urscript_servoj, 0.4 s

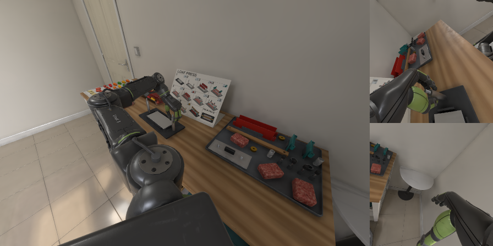R joints 155 72 -91 123 -68 107 -126, 279 -287 365, 0 0 -100, 100 0 0, 96, tips 15 -12 123, 21 106 124, 4 106 125, -13 107 122, -28 104 102. L joints 84 116 -85 73 128 -92 -92, 171 642 93, -1 2 -100, -64 76 2, 13, tips 14 -31 124, 25 -59 125, 6 -59 124, -10 -43 56, -22 -41 51. Torso joints 397. Base. Head 71 37. Camera 47 82 500, 26 75 -60, 94 -33 0
servoj([2.7080, 1.2636, -1.5833, 2.1484, -1.1860, 1.8659, -2.2006]) # right
rq_move(0) # right
set_thumb([0.015, -0.012, 0.123]) # right
set_index([0.021, 0.106, 0.124]) # right
set_middle([0.004, 0.106, 0.125]) # right
set_ring([-0.013, 0.107, 0.122]) # right
set_little([-0.028, 0.104, 0.102]) # right
servoj([1.4741, 2.0264, -1.4914, 1.2709, 2.2350, -1.6043, -1.6133]) # left
rq_move(221) # left
set_thumb([0.014, -0.031, 0.124]) # left
set_index([0.025, -0.059, 0.125]) # left
set_middle([0.006, -0.059, 0.124]) # left
set_ring([-0.010, -0.043, 0.056]) # left
set_little([-0.022, -0.041, 0.051]) # left
set_torso([0.397])
set_base([0.000, 0.000, 0.0000])
set_head([1.2369, 0.6495])

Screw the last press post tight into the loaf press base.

servoj([2.7079, 1.2657, -1.5834, 2.1482, -1.1865, 1.8663, -2.2024]) # right
servoj([1.4449, 2.2110, -1.5029, 1.5202, 2.1985, -1.2285, -1.1290]) # left
rq_move(188) # left
set_thumb([0.014, -0.027, 0.124]) # left
set_index([0.024, -0.067, 0.125]) # left
set_middle([0.006, -0.066, 0.125]) # left
set_ring([-0.010, -0.040, 0.062]) # left
set_little([-0.022, -0.039, 0.056]) # left
set_base([0.000, 0.000, -0.0001])
